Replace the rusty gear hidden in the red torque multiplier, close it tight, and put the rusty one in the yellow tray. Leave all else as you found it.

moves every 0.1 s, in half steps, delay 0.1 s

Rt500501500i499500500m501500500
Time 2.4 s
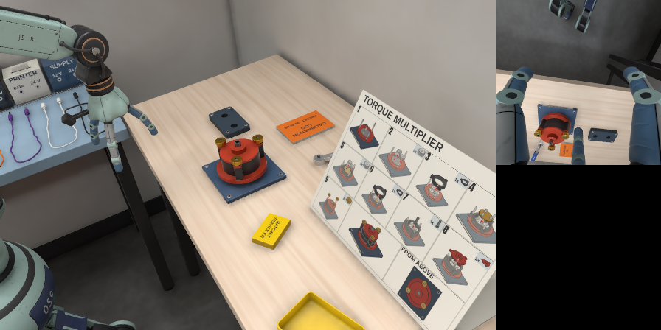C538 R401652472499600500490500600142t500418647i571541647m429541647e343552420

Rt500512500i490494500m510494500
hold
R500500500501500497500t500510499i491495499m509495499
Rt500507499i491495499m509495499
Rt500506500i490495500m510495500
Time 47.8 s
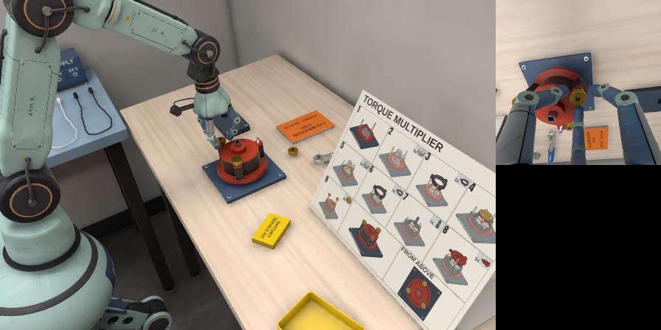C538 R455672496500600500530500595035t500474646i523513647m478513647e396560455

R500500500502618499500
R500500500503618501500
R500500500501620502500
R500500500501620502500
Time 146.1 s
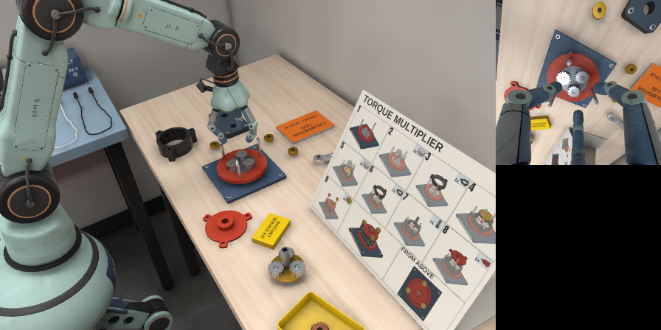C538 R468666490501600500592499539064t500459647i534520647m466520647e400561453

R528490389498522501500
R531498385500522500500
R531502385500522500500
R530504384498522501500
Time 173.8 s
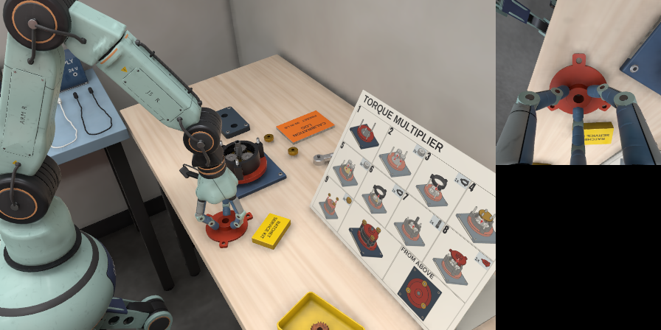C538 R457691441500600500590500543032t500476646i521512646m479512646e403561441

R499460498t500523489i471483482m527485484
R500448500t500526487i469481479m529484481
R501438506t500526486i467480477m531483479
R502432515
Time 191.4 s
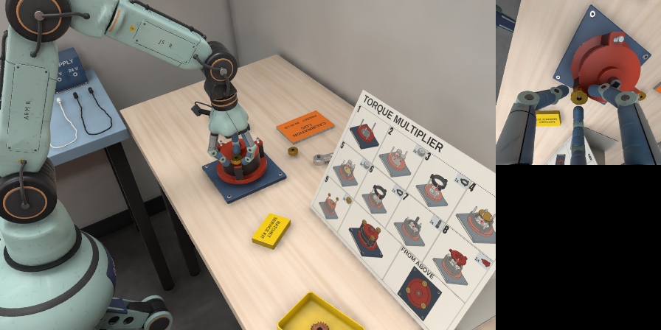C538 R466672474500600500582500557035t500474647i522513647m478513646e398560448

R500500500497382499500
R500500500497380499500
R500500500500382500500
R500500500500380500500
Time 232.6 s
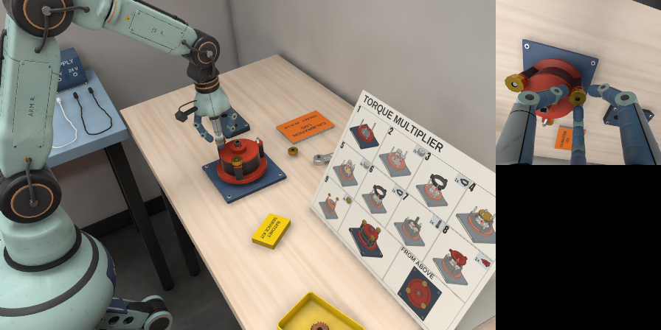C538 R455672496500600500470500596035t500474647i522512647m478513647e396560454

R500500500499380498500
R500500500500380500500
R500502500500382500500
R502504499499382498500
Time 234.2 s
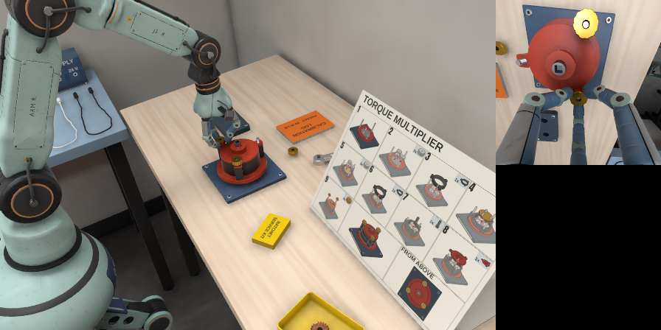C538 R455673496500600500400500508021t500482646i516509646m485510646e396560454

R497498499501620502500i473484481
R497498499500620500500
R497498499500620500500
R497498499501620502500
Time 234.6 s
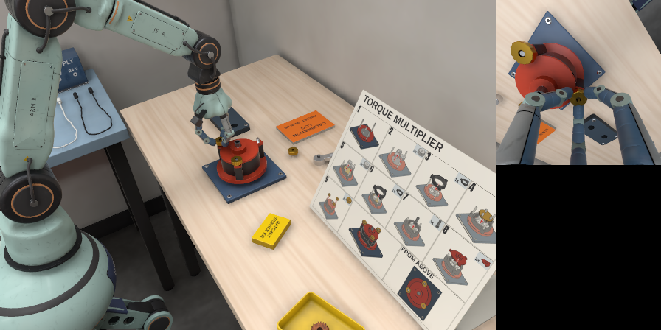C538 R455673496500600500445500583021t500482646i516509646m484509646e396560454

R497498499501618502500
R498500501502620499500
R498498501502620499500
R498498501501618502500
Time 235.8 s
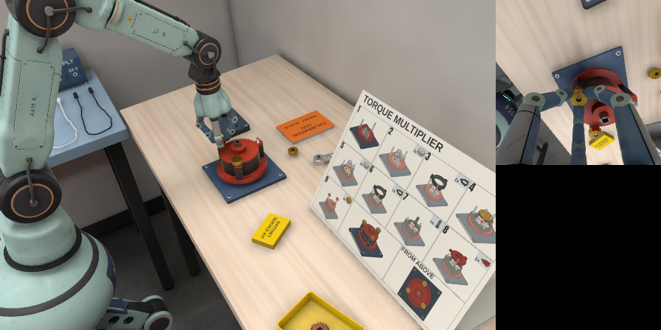C538 R455673496500600500586500450020t500482646i516509646m484510646e397560455

R500498500502620499500
R500500500500618500500
R500498500500620500500
R500498500500620500500
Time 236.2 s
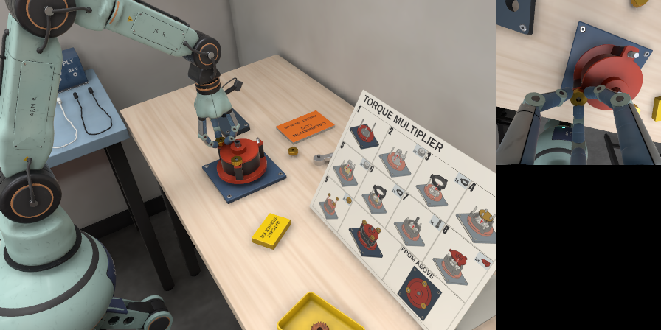C538 R455673496500600500514500401020t500482646i516509646m485509646e397560455

R499498498502618499500
R499498498502608499500t500518491i478488487m520486487
R499498498500570500500t500506498i492496497m507495497
R499498498500518500500t500499500i501500500m499501500
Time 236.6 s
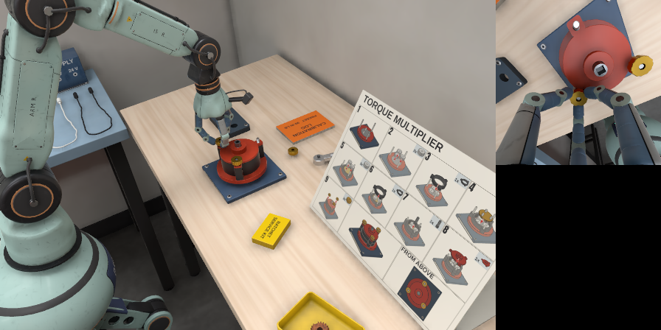C538 R455673496500600501437501422021t500482646i516509646m484509646e396560454

R498498501500454500500t500497500i503502500m498502500
R498496501498406501500t500496499i504502499m496503499
R498496501497386499500t500495499i505503500m495503500
R500498500500384500500i504502500m496502500
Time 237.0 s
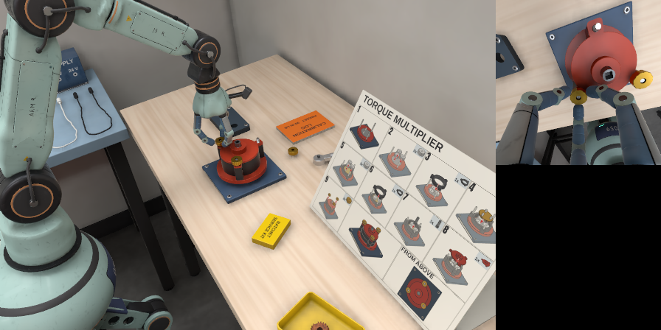C538 R455672496500600500475500403029t500477646i520512646m481511646e396560454

R500500500500382500500t500498500i502501500
R500500500500380500500
R500500500500380500500
R500500500500382500500
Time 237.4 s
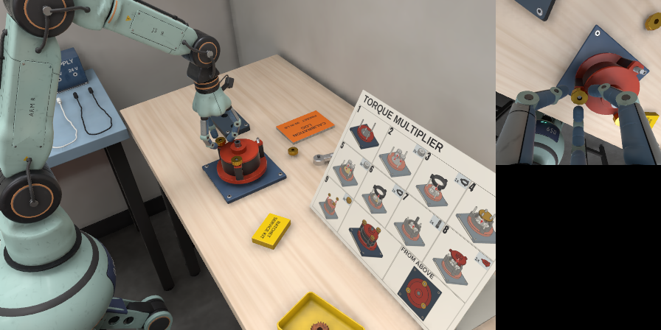C538 R454672496500600500560500420035t500474646i522513646m478513646e396560454

R500500500499382498500
R500500500499382498500
R500500500498382501500
R500500500498380501500
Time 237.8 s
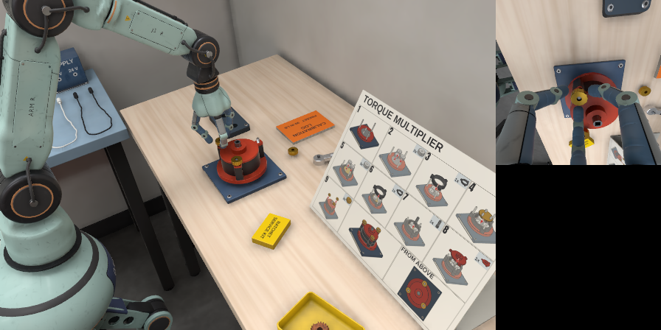C538 R454672496500600501600500497035t500474646i522513646m478513646e396560454

R500500500500382500500
R500500500499382498500
R500500500499382498500
R500500500498382501500
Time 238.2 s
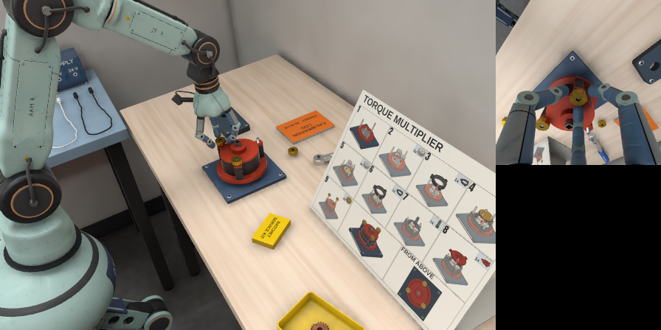C538 R455672496500600500565499576035t500474646i522513646m478513646e396560454

R500500500498380501500
R500500500499382498500
R500500500499382498500
R500500500498382501500
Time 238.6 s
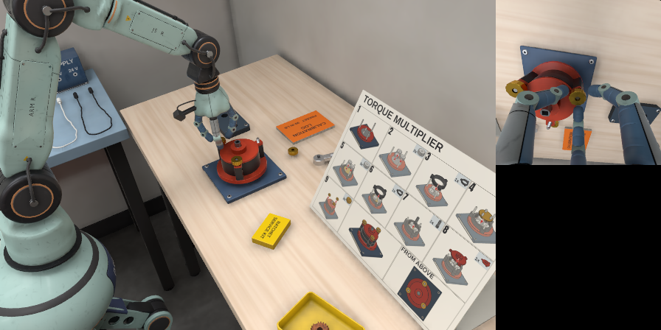C538 R455672496500600501481500598035t500474646i522513646m478513646e396560454

R500500500498382501500
R500500500499380498500
R500502500499380498500
R502502499500382500500
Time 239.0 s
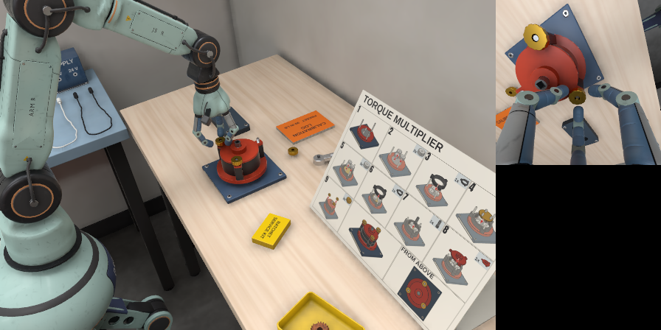C538 R455672496500600500411500546035t500474646i522513646m478513646e396560454

R502502499500380500500
R502502499500390500500t500504500i497498500m503498500
R500502500499430498500
R500502500499476498500t500504500i497498500m503498500
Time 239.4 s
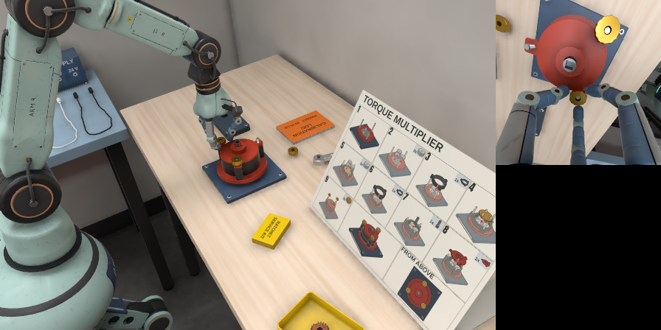C538 R455673496500600501406500466032t500476646i521512646m479512646e396560454

Rt500504500i496498500m504498500
Rt500504500
Rt500499500i496498500m504498500
Rt500501500i500501500m500499500
Rt500509496i490494495m510494495
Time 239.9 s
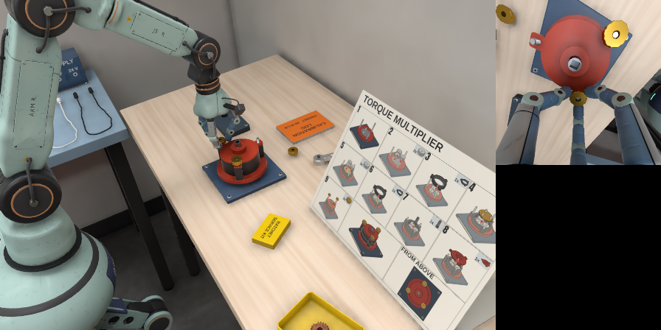C538 R455673496500600500408501461025t500479647i518510647m483510647e396560454

R500500500t500519491i480488487m521488487
R500500500501528502500t500521489i476486485m524486484
R500500500501574502500
R500498500500606500500m523486485
R500498500500618500500t500521489i475486484m525485483
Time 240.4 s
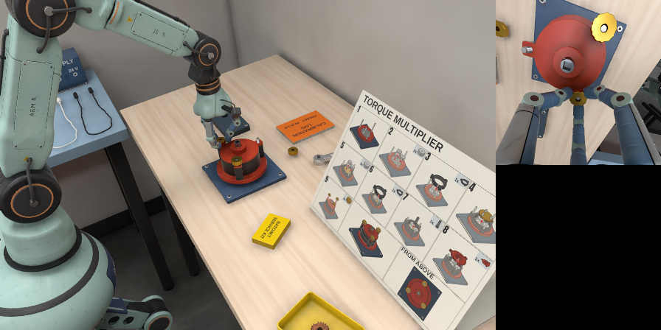C538 R455673496500600501401500486021t500481646i516509645m484510646e397560454

R499498498500620500500t500522488i474485482m526484482
R499498498500620500500
R499498498503620501500
R499498498503620501500
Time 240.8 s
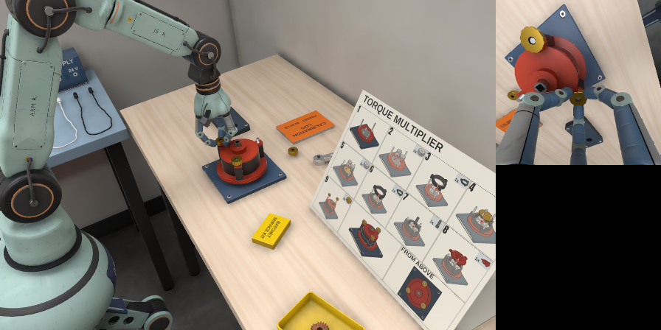C538 R455673496500600500427500568021t500482646i516509645m484510646e397560455

R500498500500618500500
R498498501500620500500
R497498499501618502500
R499498498503620501500
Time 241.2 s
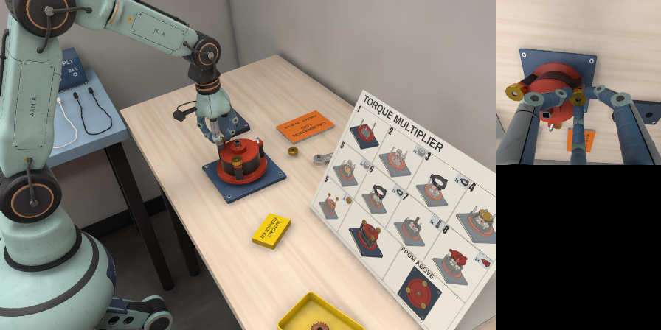C538 R455673496500600500508500600021t500482646i516509645m484510646e397560455

R500498500502620499500
R498498501500618500500
R498498501501620502500
R500498500503620501500
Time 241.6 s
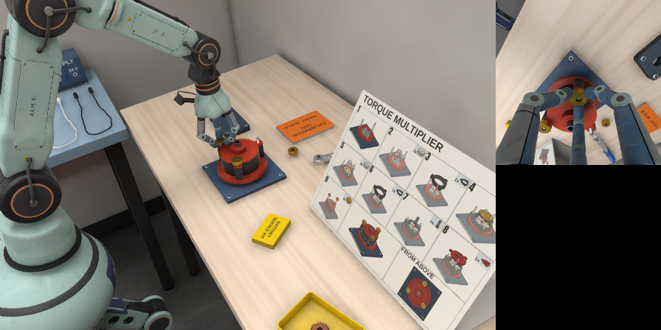C538 R455673496500600500583500556021t500482646i516509645m484510646e397560455

R500498500502618499500
R498498501500618500500
R500498500500618500500i474486483m525483482
R500498500502616499500
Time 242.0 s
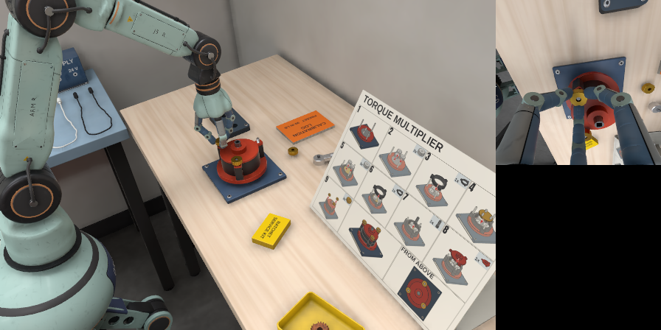C538 R455673496500600500595500469021t500482646i516509645m485510646e397560455

R500498500502618499500
R500498500502618499500
R500498500500618500500
R499498498501620502500
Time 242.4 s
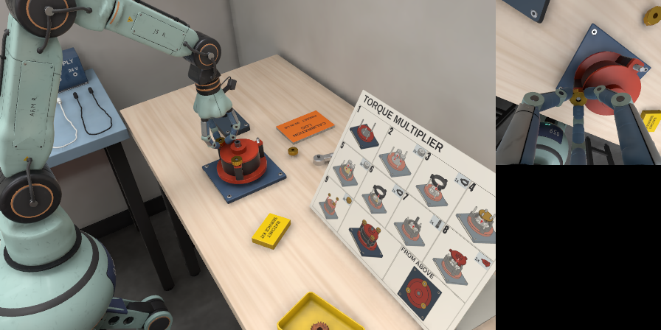C538 R455673496500600500536500407021t500482646i516509645m484509646e397560455

R499498498502620499500
R500498500502620499500
R500498500500590500500t500511495i486492493m514491492
R500498500500546500500t500499500i499500500m501500500
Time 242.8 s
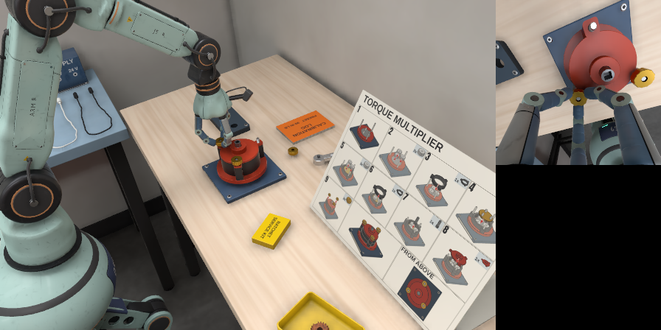C538 R455673496500600501450501413021t500482646i516509645m484509646e397560454

R498498501500486500500t500498500i502501500m498501500
R497496499500426500500t500496500i503502500m497502500
R498496501498392501500
R500498500497384499500m498501500
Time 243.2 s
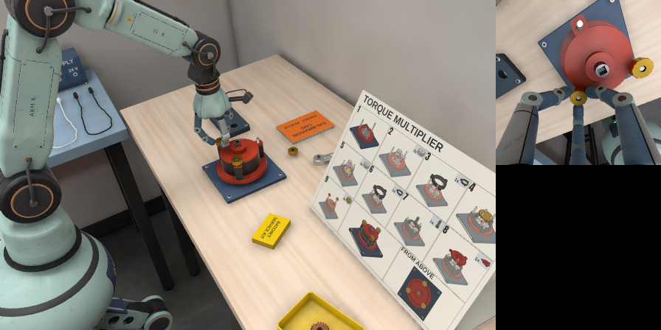C538 R455673496500600501456501410027t500478646i518511646m482510646e396560454

R500500500500382500500
R500500500500382500500
R500500500500382500500
R500500500500380500500t500499500i501500500m499501500
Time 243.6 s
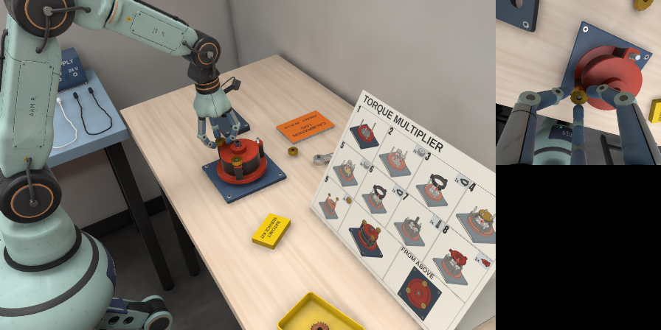C538 R455672496500600500540500409030t500477646i520512646m480511646e396560454

R500500500500380500500
R500500500499380498500t500499500m498501500
R500500500497382499500t500499500i501501500
R500500500498382501500
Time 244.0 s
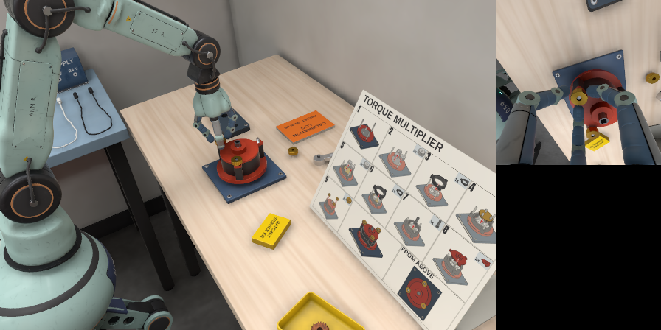C538 R455672496500600501597500476032t500476646i520512646m479512646e396560454

R500500500500382500500t500499501
R500500500500382500500i501500501
R500500500497382499500
R500500500497380499500
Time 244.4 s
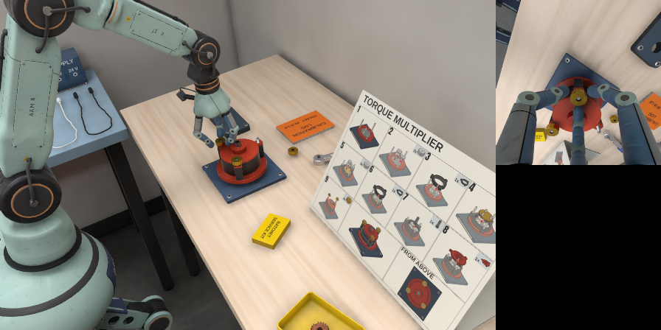C538 R455672496500600501580500560034t500475647i521513646m478512646e396560454

R500500500500382500500
R500500500500380500500
R500500500498382501500
R500500500497382499500
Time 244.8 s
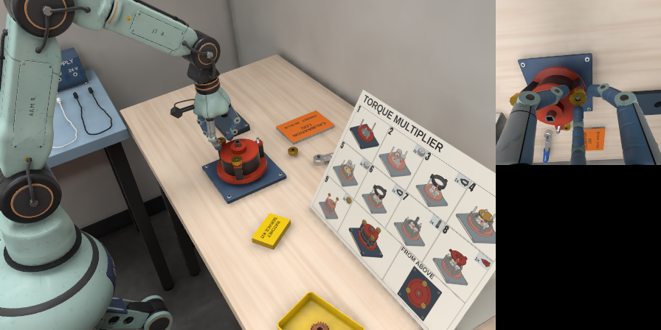C538 R455672496500600501503499600034t500475647i522512647m478512646e396560454

R500500500499382498500
R500500500500382500500
R500500500500382500500
R500502500500382500500
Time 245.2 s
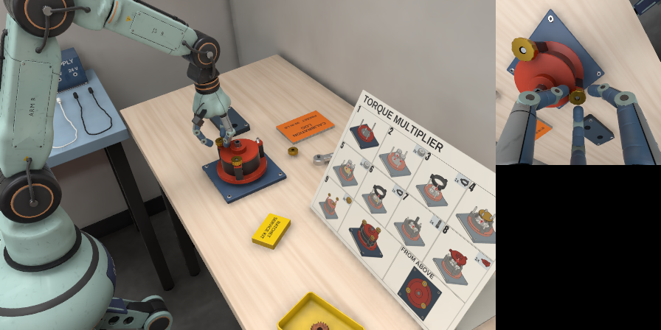C538 R455672496500600500423500564034t500475647i522512647m478512646e396560454

R500502500499382498500
R502502499499382498500
R502502499498408501500t500506500i495497500m503498501
R500502500498456501500
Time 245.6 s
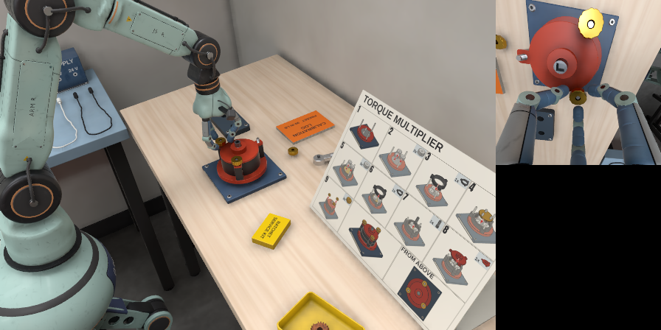C538 R455673496500600501402500480034t500475647i522512647m478512646e396560454

Rt500506499i494497499m504498500
Rt500501500i494497500m505497500
Ri499500500m505497500
Rm505497500
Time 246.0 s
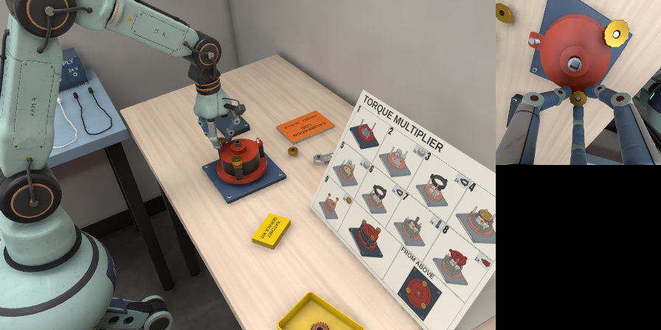C538 R455673496500600500408500461025t500479647i517510647m482510647e397560455

R500500500t500510496i488493494m510494495
R500500500502526499500t500517492i479488488m517490489
R500500500502570499500t500519491i477487486m520489487
R500500500500602500500
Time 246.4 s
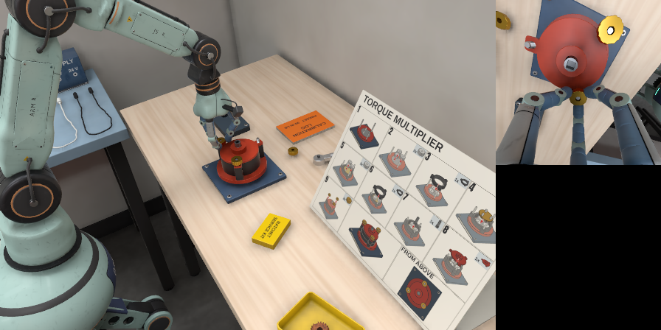C538 R455673496500600501403500476021t500481647i516509647m484509647e397560455

R500500500500610500500t500519491i477487486m520488487
R500498500501610502500t500521489i474486483m523486484
R499498498501610502500t500523488i472484481m525484482
R499500498500614500500t500524487i471484479m526484481
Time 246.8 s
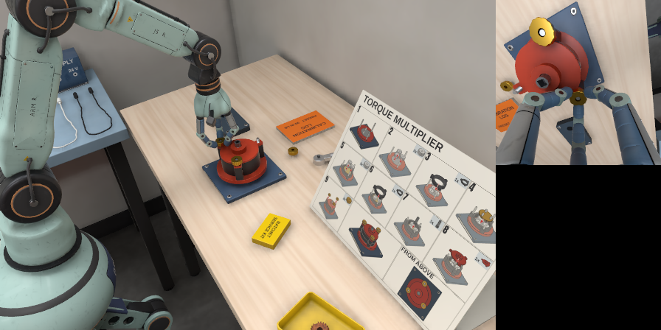C538 R455673496500600500417500556021t500481647i516509647m485509646e397560455

R499500498500612500500t500523487m527484480
R499498498502612499500
R499498498502614499500
R499498498501614502500
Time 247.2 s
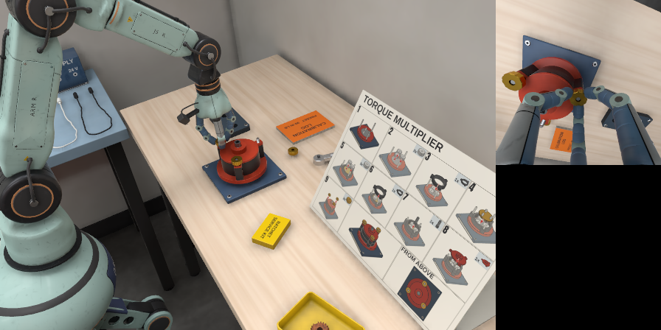C538 R455673496501600500487500599020t500482646i516509646m484509646e397560455

R500498500501612502500
R500498500500610500500
R497498499502612499500
R499498498502614499500
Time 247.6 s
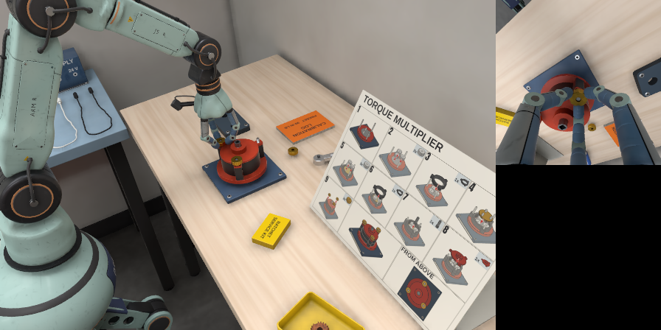C538 R455673496500600500565500576020t500482646i516509646m484510646e397560455

R500498500501614502500
R500498500501612502500
R500498500502610499500
R498498501502610499500
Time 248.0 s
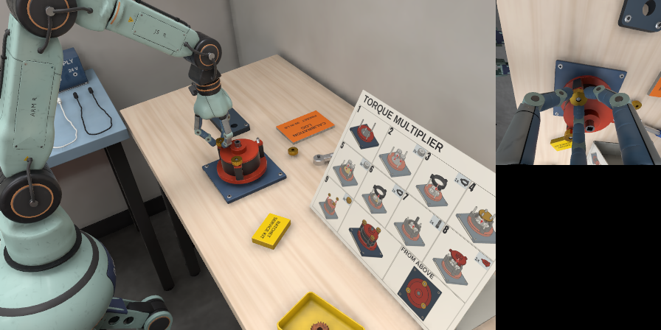C538 R455673496500600500600500501020t500482646i516509647m485510646e397560455

R498498501500614500500m526482480
R500498500500588500500
R500498500500542500500t500520490i473486483m522483484
Rt500517492i476489486m518484487
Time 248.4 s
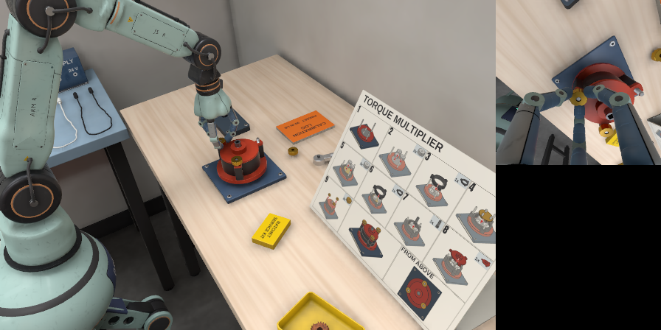C538 R455673496500600500577500436020t500482646i517508647m486511646e397560455

R500498500500502500500t500519490i473488483m521482484
Rt500521488i470486480m523481482
Rt500523488i469486479m524480481
hold
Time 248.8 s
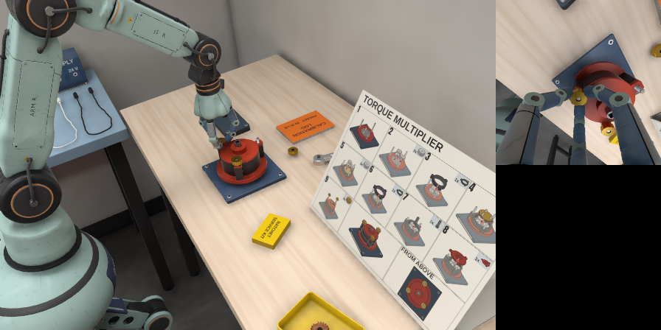C538 R455673496500600500576500435021t500482646i517508647m486510646e397560455

hold
R498498501
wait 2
R498496501500494500500t500512495i483493492m513489492
R498496501500486500500t500499500i499500500m501500500
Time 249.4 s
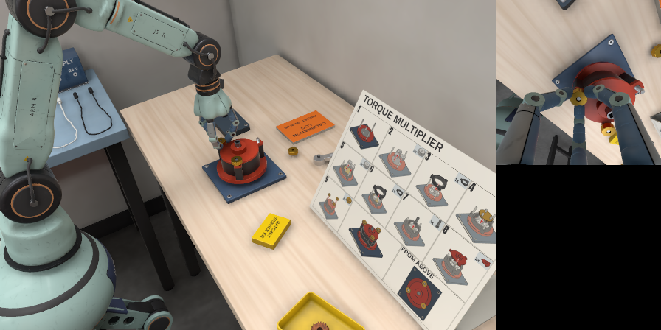C538 R455673496500600500577500436021t500482646i517508647m485510646e397560455

Rt500498500i502501500m498501500
R500496500t500496500i503501500m497502500
R500484500t500494500i505502499m495502499
R502472499500498500500t500498500i501501499m498500500
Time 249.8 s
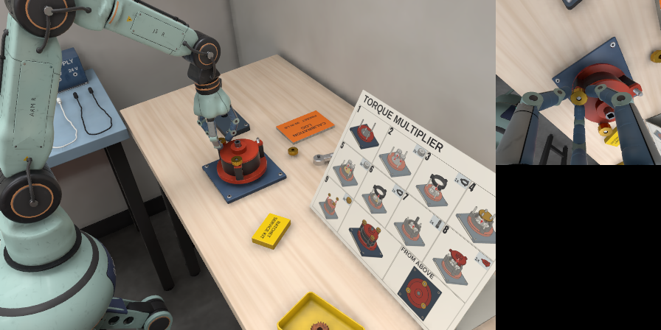C538 R455672496500600500580500440028t500478647i520510647m483512647e396560454

R515462502500484500500t500496500i504503499m495501500
R536460506500468500500i502502500
R573468512500450500500i502502500
R604480516498436501500
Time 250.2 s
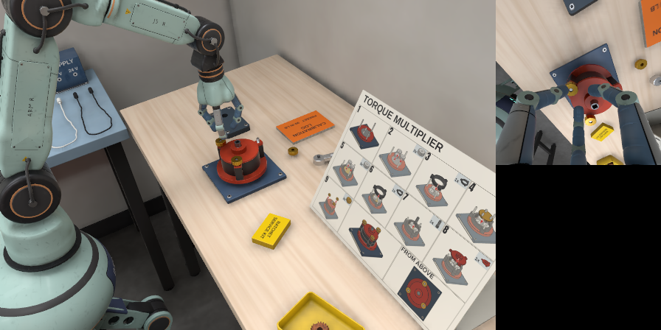C538 R460664497500600501589500455036t500474647i523513646m478513646e396560454

R620494520498430501500
R622508519499426498500
R615532519501426497500
R602554517501428497500
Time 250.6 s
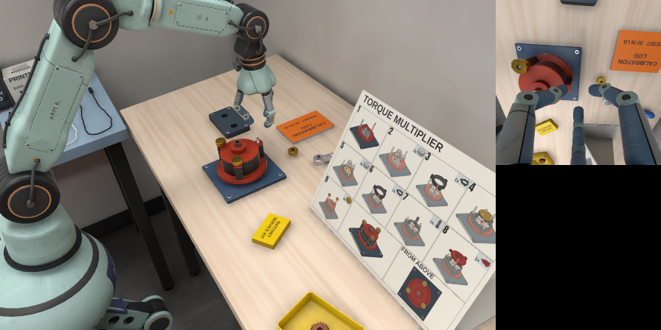C538 R486664501500600500600500507038t500473647i523513647m477514646e412571460

R576576512499432498500
R547588509499438498500
R522572505501454497500
R507544500501472497500
